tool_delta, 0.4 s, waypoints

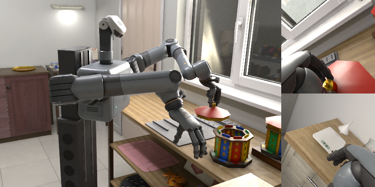R 175 439 909, 0 100 0, 66 0 -75, 96, tips 17 -13 122, 29 106 123, 6 107 125, -18 107 121. L 382 441 1415, 0 100 0, -72 0 -69, 20, tips 16 -28 123, 25 -64 124, 6 -64 124, -13 -42 57. Base. Camera 665, 1 27 96, 100 -2 0

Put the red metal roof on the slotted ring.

R500500500 L599542485500500550485t502483495i499509497m500509497r500501501 B500500500
